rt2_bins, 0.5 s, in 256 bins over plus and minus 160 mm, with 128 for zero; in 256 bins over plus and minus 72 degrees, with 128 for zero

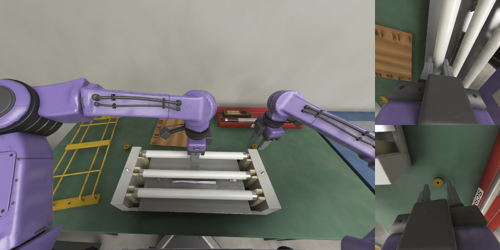R 460 -306 42, 1 0 -100, 99 12 1, 42. L 369 -25 96, 0 1 -100, -100 2 0, 25. Base. Head 0 46. Camera 131 0 489, 70 0 -72, 0 -100 0

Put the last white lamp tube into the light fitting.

0 128 128 128 128 128 128 142 129 128 108 128 128 128 255 128 128 128 128 128
